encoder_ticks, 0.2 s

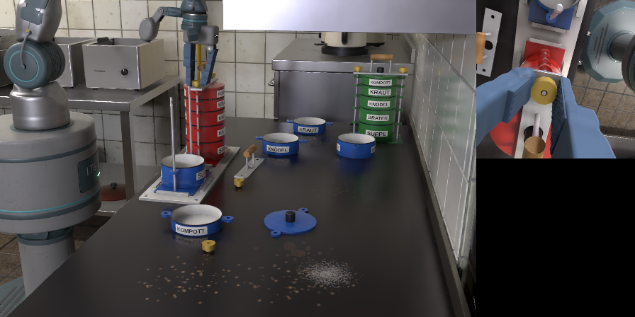R joints 1 12 113 0 59 -82, 467 -8 238, -7 1 -100, -98 16 7, 23. Torso joints 19. Base. Camera 770 -1426 505, -12 94 -32, 99 13 0
2062,2182,3335,2051,2718,1116,23,19,0,0,2048

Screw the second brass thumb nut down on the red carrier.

2069,2179,3336,2084,2712,1447,14,19,0,0,2048
